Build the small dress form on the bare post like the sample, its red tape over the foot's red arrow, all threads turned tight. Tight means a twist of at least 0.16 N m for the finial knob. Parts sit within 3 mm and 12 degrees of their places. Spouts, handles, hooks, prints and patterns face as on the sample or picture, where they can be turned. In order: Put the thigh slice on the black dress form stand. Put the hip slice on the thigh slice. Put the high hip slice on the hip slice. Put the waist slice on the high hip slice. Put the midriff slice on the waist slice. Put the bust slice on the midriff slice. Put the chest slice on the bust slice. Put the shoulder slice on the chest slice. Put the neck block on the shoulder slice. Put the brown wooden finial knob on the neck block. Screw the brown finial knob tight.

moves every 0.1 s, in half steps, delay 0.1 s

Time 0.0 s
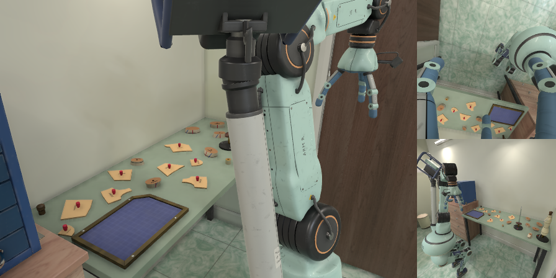C523 R597562451500600499430499428142t500418647i571541647m429541647e532520398

hold
B500499500
B501497501
B502495501
B503492501
B504489502
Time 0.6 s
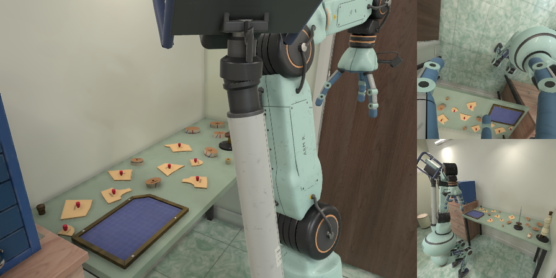C523 R598562452500600499431499428142t500418647i571541647m429541647e533520399

B506486503
B507484503
B507481503
B508479504
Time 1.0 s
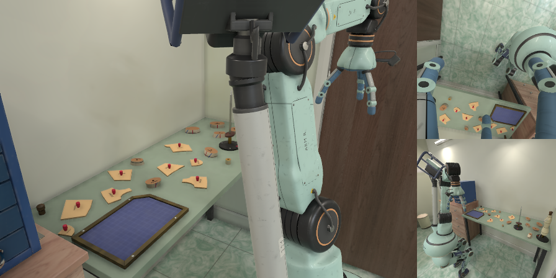C523 R599562458500600499431499427142t500418647i571541647m429541647e535520405

B509477505
B510475505
B511472505
B512470506
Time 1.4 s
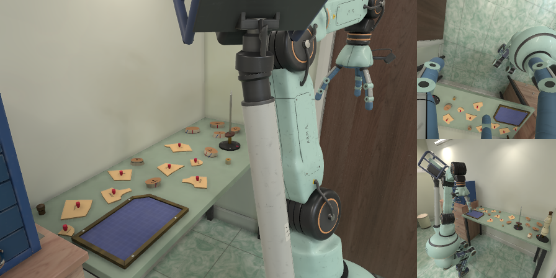C523 R603562469500600499432499427142t500418647i571541647m429541647e539520414

B512469506
B513467506
B514466507
B514464507
